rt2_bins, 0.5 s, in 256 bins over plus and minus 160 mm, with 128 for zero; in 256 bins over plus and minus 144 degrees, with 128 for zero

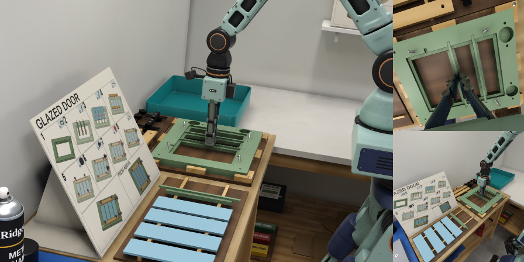R 476 -59 884, 0 0 -100, 0 -100 0, 9. Base. Camera 198 1592 1534, 18 -92 -35, -97 -22 9

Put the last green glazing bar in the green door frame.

0 128 129 139 128 128 128 231 128 128 128
